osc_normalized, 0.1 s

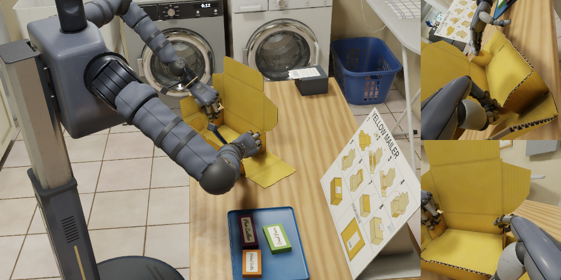R 479 -98 61, 12 72 -69, 97 5 23, 96, tips 15 -36 107, 21 115 119, 6 118 119, -13 117 116, -28 112 96. L 515 124 60, 29 -5 -96, -18 98 -10, 0, tips 16 -39 125, 25 -51 126, 6 -54 125, -10 -43 56, -22 -42 51. Base. Camera -311 -1394 1084, 40 74 -55, 86 -51 -7

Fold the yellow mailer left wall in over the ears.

[0.010, -0.005, 0.007, -0.004, 0.002, -0.001, -1.00, 0.002, 0.015, 0.012, 0.000, 0.020, -0.013, -0.001, 0.018, -0.012, 0.001, 0.011, -0.003, 0.003, 0.016, -0.011, 0.000, 0.000, 0.000, 0.000, 0.000, 0.000, 1.00, 0.000, 0.000, 0.000, 0.000, 0.000, 0.000, 0.000, 0.000, 0.000, 0.000, 0.000, 0.000, 0.000, 0.000, 0.000, 0.000, 0.000, 0.000]
